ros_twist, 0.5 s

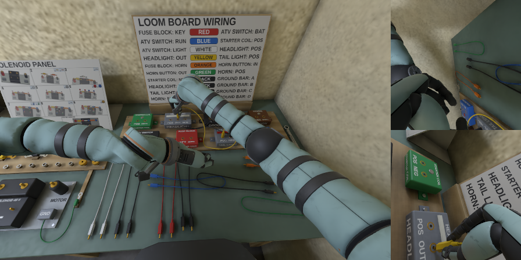R 643 46 79, 7 -8 -99, 76 65 0, 1, tips 12 29 105, 14 48 106, 5 37 53. L 377 -32 147, 64 -30 -71, 42 91 0, 12, tips 14 -22 90, 14 -57 91, 5 -36 62. Base. Head -3 43. Camera 123 -3 544, 67 -4 -75, -5 -100 1

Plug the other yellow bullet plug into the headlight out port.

right_twist: {linear: {x: -0.001, y: 0.000, z: -0.020}, angular: {x: 0.00, y: 0.00, z: 0.00}}
right_gripper: {position: 0.000}
right_thumb: {thumb_x: 0.000, thumb_y: 0.000, thumb_z: 0.000}
right_index: {index_x: 0.000, index_y: 0.000, index_z: 0.000}
right_middle: {middle_x: 0.000, middle_y: 0.000, middle_z: 0.000}
left_twist: {linear: {x: 0.001, y: -0.001, z: 0.001}, angular: {x: 0.00, y: 0.00, z: 0.00}}
left_gripper: {position: 0.012}
left_thumb: {thumb_x: 0.000, thumb_y: 0.000, thumb_z: 0.000}
left_index: {index_x: 0.000, index_y: 0.000, index_z: 0.000}
left_middle: {middle_x: 0.000, middle_y: 0.000, middle_z: 0.000}
cmd_vel: {linear: {x: 0.000, y: 0.000}, angular: {z: 0.000}}
head: {pan: 0.00, tilt: 0.00}
